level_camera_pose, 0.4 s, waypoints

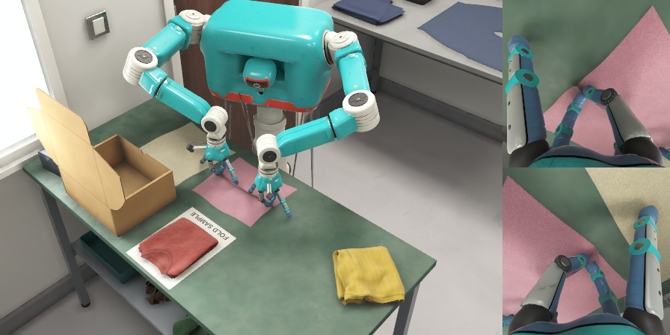R -144 1243 1454, 0 100 0, 68 0 73, 0, tips 0 -4 123, 82 0 119, 0 6 123, -80 0 120. L 20 1243 1300, -1 100 -1, -69 -1 -72, 0, tips 0 4 124, 85 0 117, 0 -7 123, -79 0 121. Base. Camera 1257, -2 64 76, 100 3 0
R464811614500600500568500573000t500500500i500500500m500500500r500500500 L505811575499600499431499428000t500500500i500500500m500500500r500500500 B500500500

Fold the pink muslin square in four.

R464804613500600500568500573000t500532471i503500497m500459456r502500501 L505804574500600499431499427000t500467470m500541457r500500499
